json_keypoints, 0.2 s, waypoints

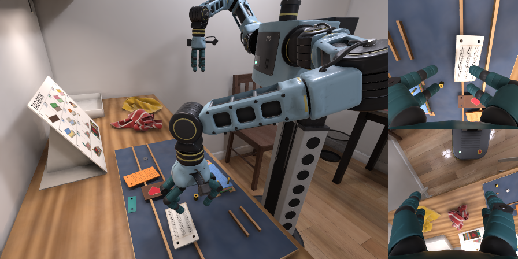R 353 -209 294, 0 0 -100, 0 100 0, 112, tips 19 -66 131, 19 66 131, -19 66 131, -19 -66 131. L 422 431 61, -4 -1 -100, 96 26 -4, 49, tips 19 32 116, 19 -32 116, -19 -32 116, -19 32 116. Base. Camera 454 801 440, -8 -90 -43, -100 8 2
{"right": {"points": [353.4, -209.5, 414.1, 353.3, -275.2, 294.0, 353.3, -143.5, 294.1], "thumb": [18.6, -65.8, 131.2], "index": [18.6, 65.7, 131.2], "middle": [-18.6, 65.7, 131.2], "ring": [-18.6, -65.7, 131.2]}, "left": {"points": [426.8, 432.9, 180.7, 455.5, 440.3, 59.5, 389.3, 422.3, 62.2], "thumb": [18.6, 32.5, 116.1], "index": [18.6, -32.4, 115.8], "middle": [-18.6, -32.1, 116.1], "ring": [-18.6, 32.1, 116.4]}, "base": [0.0, 0.0, 0.000]}

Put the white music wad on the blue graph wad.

{"right": {"points": [353.4, -209.1, 414.1, 353.3, -274.8, 294.0, 353.3, -143.1, 294.2]}, "left": {"points": [449.5, 463.6, 162.8, 478.1, 471.2, 41.6, 411.8, 455.0, 44.1], "thumb": [18.6, 32.6, 116.1], "index": [18.6, -32.2, 115.9], "middle": [-18.6, -32.4, 116.2], "ring": [-18.6, 31.5, 117.3]}, "base": [0.3, -0.3, 0.000]}
